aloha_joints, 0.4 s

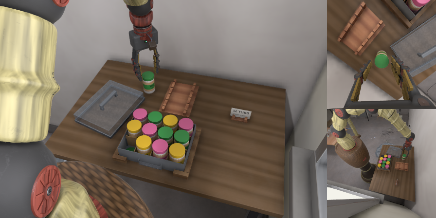R joints -30 47 31 59 0 42 -35, 642 359 99, 0 0 -100, -91 41 0, 61. Torso joints 350. Base. Camera 46 -237 766, 52 45 -72, 63 -78 -4
[-0.530, 0.823, 0.543, 1.034, -0.002, 0.732, -0.617, 0.46, 0.350, 0.000, 0.000, 0.000]

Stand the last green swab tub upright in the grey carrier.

[-0.530, 0.843, 0.547, 1.026, -0.003, 0.715, -0.616, 0.34, 0.350, 0.000, 0.000, 0.000]
